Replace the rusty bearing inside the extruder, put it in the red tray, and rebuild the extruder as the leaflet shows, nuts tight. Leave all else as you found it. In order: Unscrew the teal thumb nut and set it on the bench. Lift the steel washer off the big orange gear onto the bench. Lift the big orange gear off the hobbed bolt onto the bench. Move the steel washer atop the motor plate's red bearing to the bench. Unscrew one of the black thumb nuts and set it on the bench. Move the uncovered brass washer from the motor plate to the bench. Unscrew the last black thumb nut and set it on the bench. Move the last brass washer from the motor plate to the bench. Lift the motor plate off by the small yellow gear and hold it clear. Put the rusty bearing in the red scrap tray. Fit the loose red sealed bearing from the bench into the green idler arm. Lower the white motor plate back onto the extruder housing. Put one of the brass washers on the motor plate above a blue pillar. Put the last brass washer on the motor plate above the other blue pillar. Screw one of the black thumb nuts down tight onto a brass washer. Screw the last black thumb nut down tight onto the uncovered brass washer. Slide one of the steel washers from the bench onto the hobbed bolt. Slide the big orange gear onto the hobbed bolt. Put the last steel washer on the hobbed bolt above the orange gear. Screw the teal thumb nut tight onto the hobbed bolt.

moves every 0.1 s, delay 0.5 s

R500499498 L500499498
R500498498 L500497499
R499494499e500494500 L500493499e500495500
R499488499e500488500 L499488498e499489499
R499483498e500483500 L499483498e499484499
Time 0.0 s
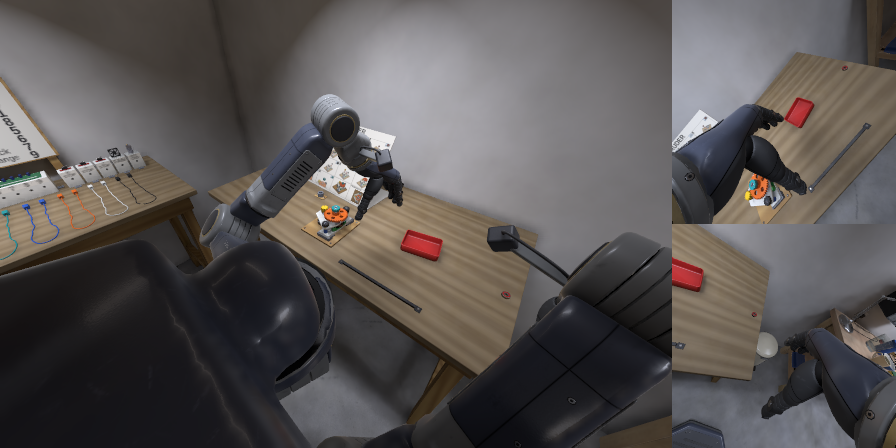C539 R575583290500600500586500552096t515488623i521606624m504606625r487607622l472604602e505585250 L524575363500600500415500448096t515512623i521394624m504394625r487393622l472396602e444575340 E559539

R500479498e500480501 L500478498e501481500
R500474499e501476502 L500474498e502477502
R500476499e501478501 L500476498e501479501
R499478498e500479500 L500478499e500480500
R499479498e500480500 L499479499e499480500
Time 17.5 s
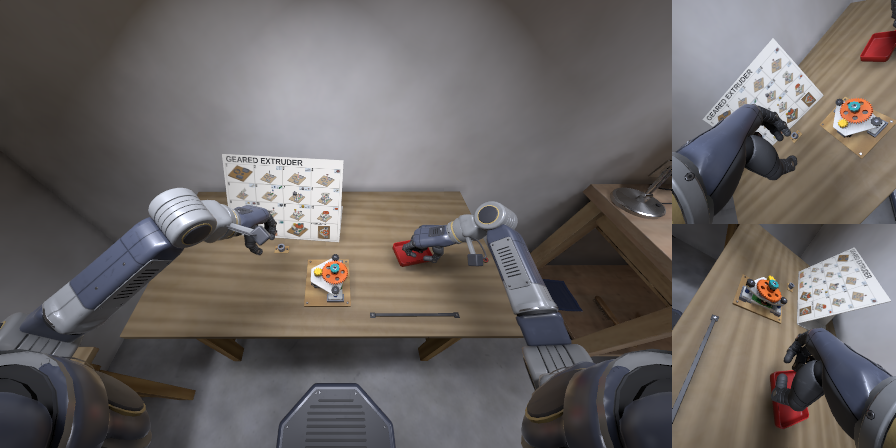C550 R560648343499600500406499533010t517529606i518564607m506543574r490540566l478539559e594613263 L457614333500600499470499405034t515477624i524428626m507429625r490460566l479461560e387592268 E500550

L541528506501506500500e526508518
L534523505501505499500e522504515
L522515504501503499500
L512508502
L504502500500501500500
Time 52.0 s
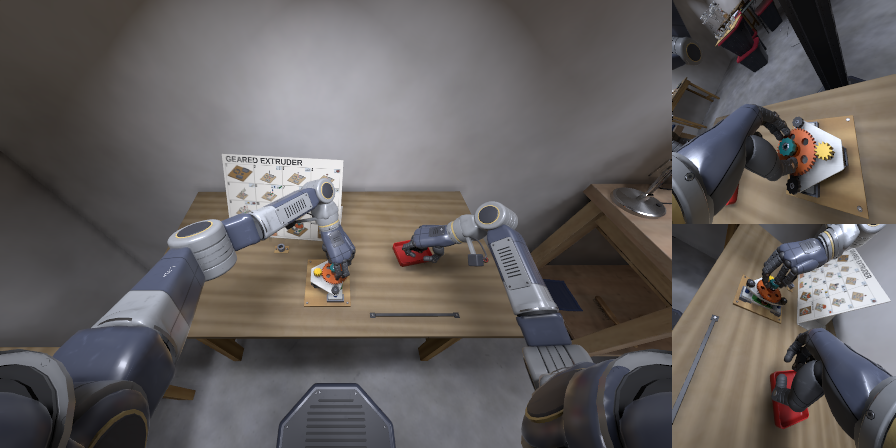C550 R560648343499600500406499533011t517529607i518565608m506544574r490540566l479539559e594613263 L497653338500600500450500587036t515479624i524427625m506428625r490460566l478460559e438587309 E500550

L499499498501476500500t500498499i500501499m500501499
L499499498501460500500t501493498i500502499m500502498r500500499l501500499
L499498499500453499500t502487497i500502499m500503498r500500497l501500497e456518476
L499498499500451499500t502487497i499504499m500505498
L500498499500452500500t502489498i499505499r500500497l500500498
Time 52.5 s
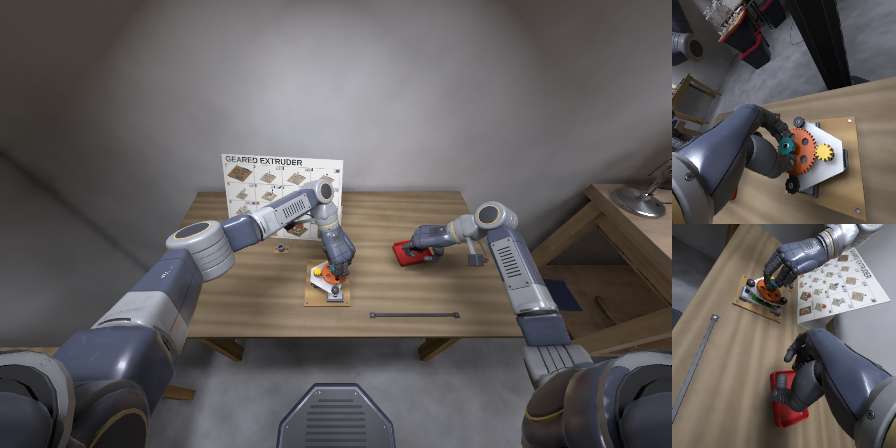C550 R560648343499600500406499533011t517529607i518565608m506544574r490540566l479539559e594613263 L497653338500600500447500585025t515474625i524434626m506434626r490460566l478460559e436587308 E500550

L501498499500453500500m500506498r500500497l500500498e473510476
L501498499500455500500l500500498
L500498499500458499500r500500497l501499498
L500499500500459499500
L500499500500458500500r500499497l500499498
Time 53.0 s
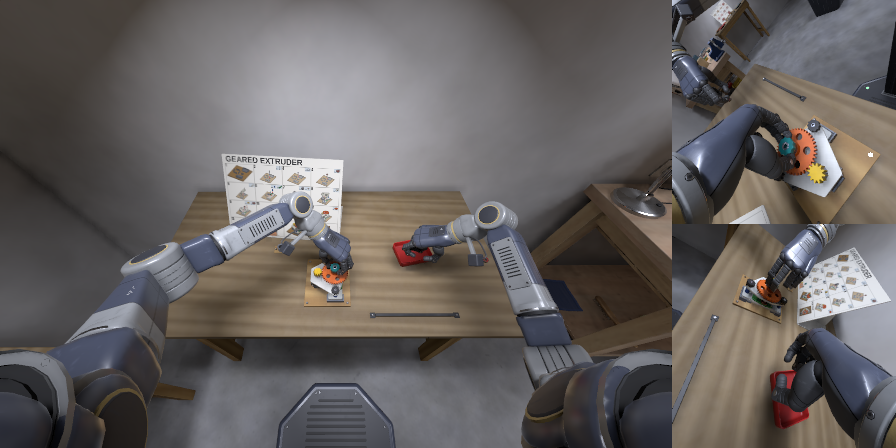C550 R560648343499600500406499533011t517529607i518565608m506544574r490540566l479539559e594613263 L497653338499600500404499529023t515472624i524435625m506434625r490460564l479460557e417594298 E500550

L499498500501456500500
L499499500501453500500
L499499499500451500500t503490497r500499498l500499498
L499499498500451501500e539519498
L498500498500451501500
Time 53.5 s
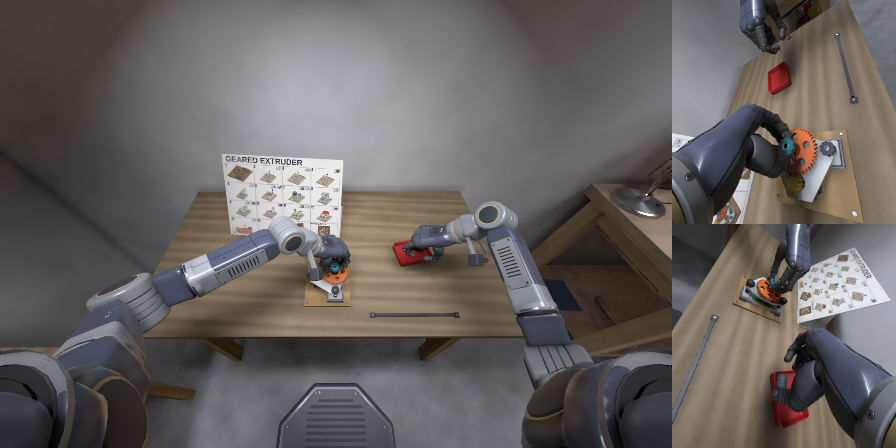C550 R560648343499600500406499533011t517529607i518565608m506544574r490540566l479539559e594613263 L498653338500600500414500449023t514472624i524435625m506435625r490460560l479459554e408601286 E500550

L498500498500450501500r499498499e543503514
L499500498500450501500
L499500499500450501500
L499500498499457501500e540491518
L500500498499476501500
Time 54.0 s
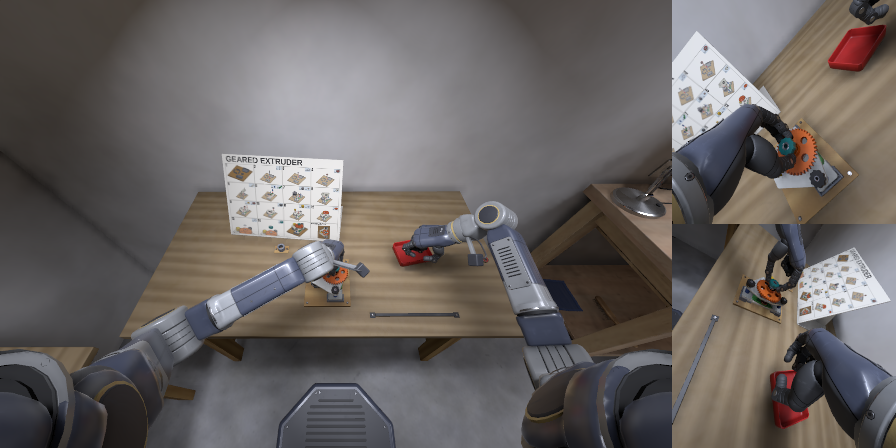C550 R560648343499600500406499533011t517529607i518565608m506544574r490540566l479539559e594613263 L498653338501600500484500401023t515473624i524435625m506435625r490459557l478458551e422616278 E500550

hold
L498500498500499500500
hold
hold
L499500499500501500500t501493499i499504499m500503499
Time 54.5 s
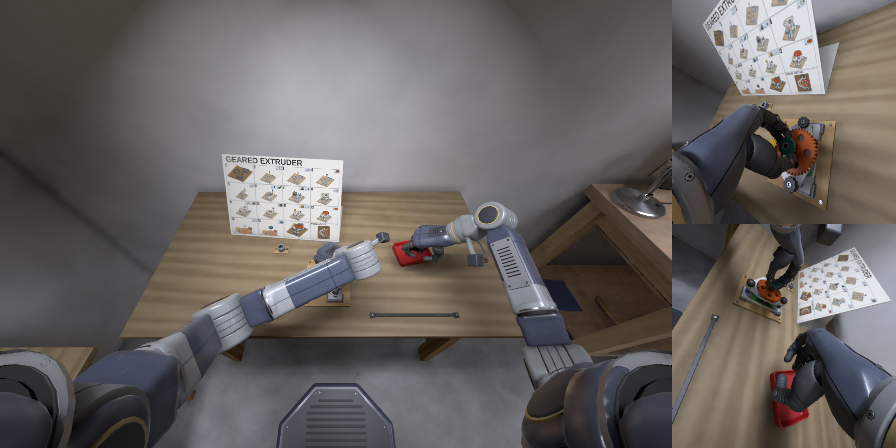C550 R560648343499600500406499533011t517529607i518565608m506544574r490540566l479539559e593613263 L497653338500600501568500427022t516472624i524435625m506435625r490457556l478458551e445615286 E500550

L499500499500502500500t500498500i500501500m500501500
L500500499500504500500t500501500i500499500m500499500
L500499499500510500500t500502500i500497500m500497500
L499498499499527500500t500503500i500496500m500496500
L499497499499545500500t500504500i500496500m500496500e460506486
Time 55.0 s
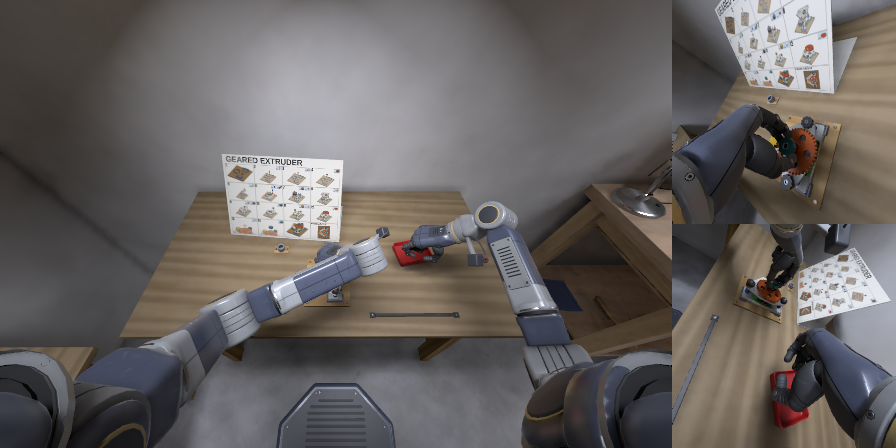C550 R560648343499600500406499533011t517529607i518565608m506544574r490540566l479539559e594613263 L497653338500600501573501431022t516473624i524435625m506435625r490457556l478458551e447614287 E500550

L498497499500553499500t500502500i500495500m500496500r500501501l500501501
L498498499500555499500t500502500i500497500r500502504l500502504e452499483
L499499500500555500500l500501503
L499499501500554500500r500501506l501501505e457481501
L500499500500552499500
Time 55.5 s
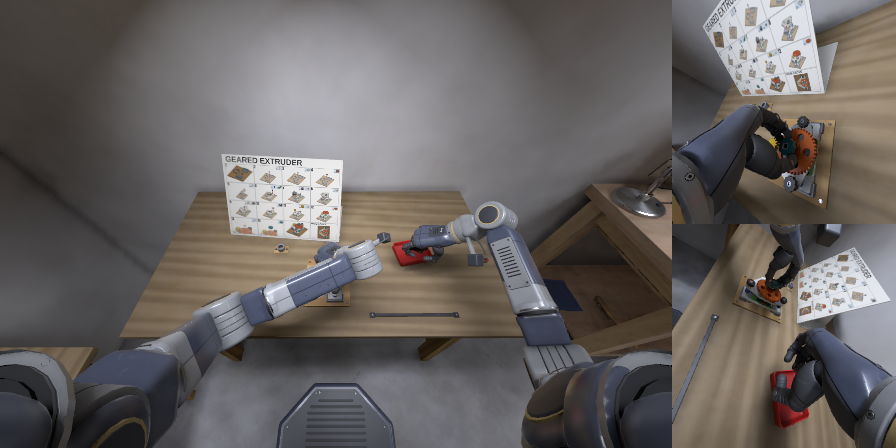C550 R560648343499600500406499533011t517529607i518565608m506544574r490540566l479539559e593613263 L497653338499600500556500417028t515475624i524432626m506432625r490457556l478458551e441616285 E500550

L500499499500549499500r500501504l500500503
L500500499500546500500r500500502l500500502
L499499499500543500500r500500502
L499498500499542499500r500500502
L500499500499543500500l501500501
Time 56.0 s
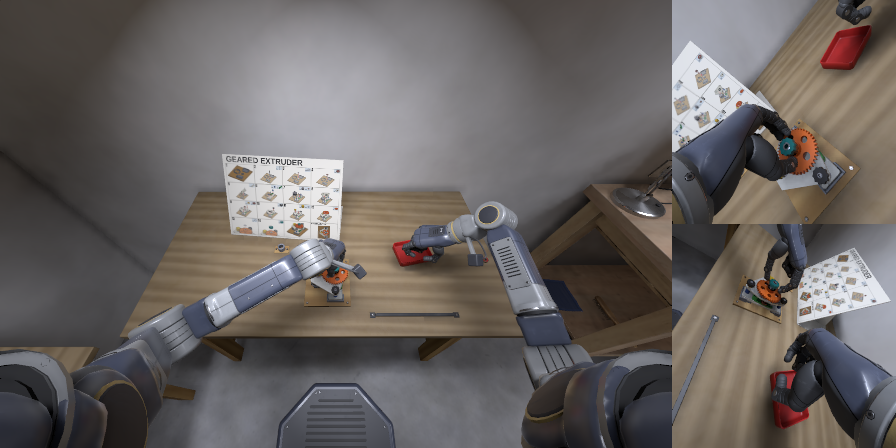C550 R560648343499600500406499533011t517529607i518565608m506544574r490540566l479539559e594613264 L498653339499600500458499409035t515478624i524428626m506428625r490459560l478460555e417613279 E500550

L501498500500544500500
L501499498500547499500l501501501
L500499498500552499500e538484530
L500500499500555500500
L499501500500555500500
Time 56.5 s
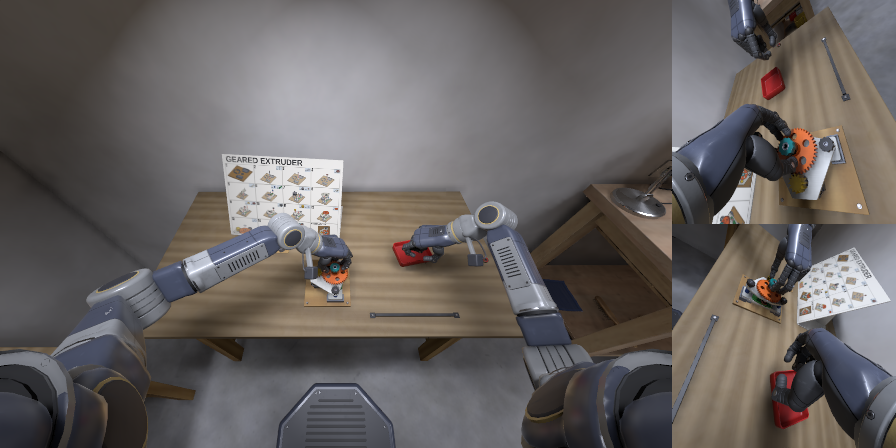C550 R560648343499600500406499533011t517529607i518565608m506544574r490540566l479539559e594613263 L497653338499600500404499474035t515478624i524428626m506428625r490460565l478460558e408597290 E500550

L499501499500540499500
L499500499500517499500
L498500499500504500500
hold
Li500502500m500501500
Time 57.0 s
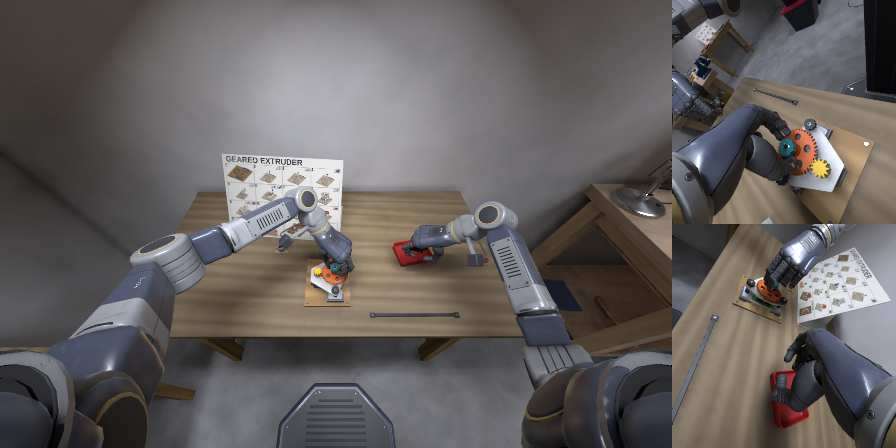C550 R560648343499600500406499533011t517529607i518565608m506544574r490540566l479539559e594613263 L497653338499600500422499562035t515478624i524428626m506428625r490460566l479461560e426589305 E500550

Lt500496500i500506500m500505500
L499500499501499501500
L499500499501498501500t500496500i500506500m500505500
L499500499500498500500t499496500i500506500m500505500
L499499498500497500500t499500500i499506500m500505500e498497501
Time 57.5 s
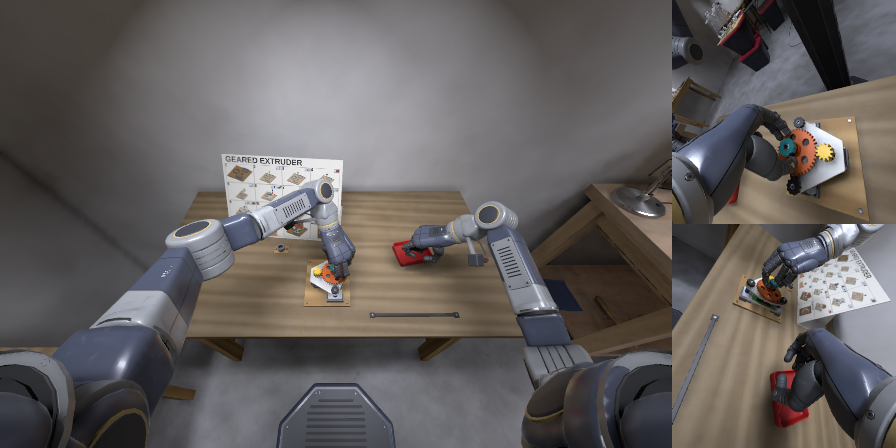C550 R560648343499600500406499533011t517529607i518565608m506544574r490540566l479539559e594613263 L497653338501600500449501586035t515478624i524428626m506428625r490460566l479461560e437586309 E500550

L499499498500495500500t500499500i499502500m500501500
L499499499500483500500t501493499i499502499m500501499r500500498l500500499
L499499499500465500500t502487497i499503498m500502498r500500497l500500497
L499499498500455499500t502487497i499505498m500504498l501500497e456516478
L499498498501452499500t502488497i499507498m500506498r500500497
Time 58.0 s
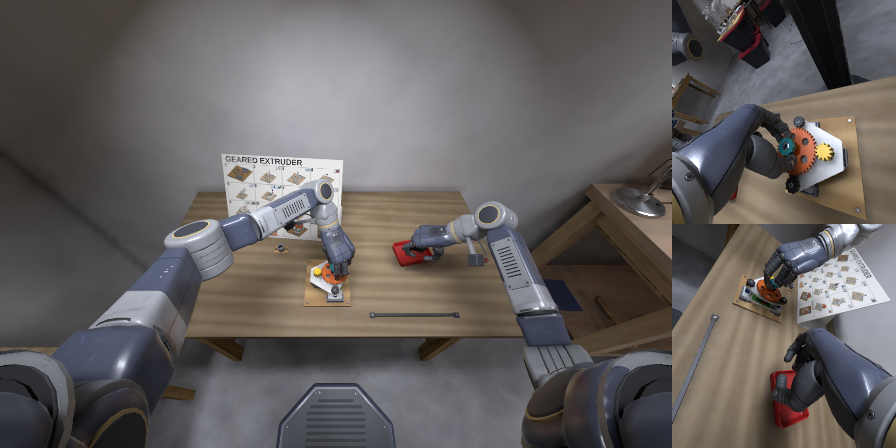C550 R560648343499600500406499533011t517529607i518565608m506544574r490540566l479539559e593613263 L497653338500600500447500585025t515475624i524435626m506434625r490460566l479461560e436586308 E500550

L499498498501452500500r500500497l501499497
L500498499500453500500m499507498e470510477
L501498500500454499500r500500497l500500498
L501498500500457499500r500499497l500500498
L500498499500459500500
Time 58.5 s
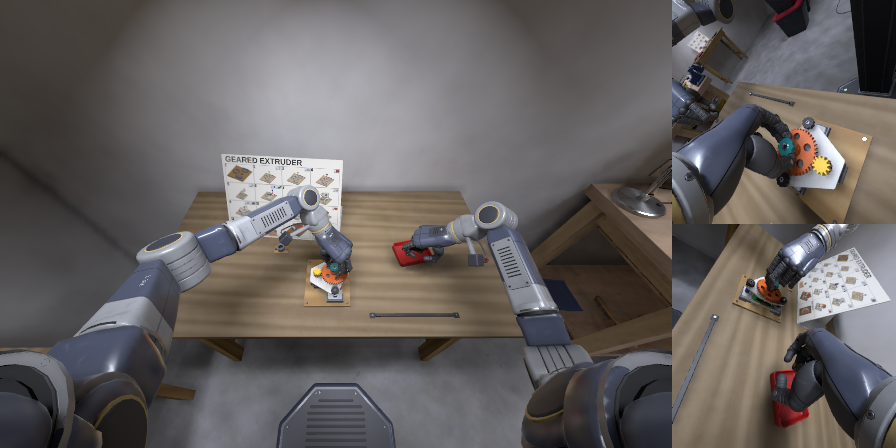C550 R560648343499600500406499533011t517529607i518565608m506544574r490540566l479539559e593613263 L497654338499600500415499552023t515473624i524436625m506434625r490460564l479461557e422591302 E500550

L499498499500459500500
L499498500500457499500m500506498r500499498l500499498
L499498500501454500500
L499499499501452501500
L499499499500451501500t503488497r499499499l500499499e538523494
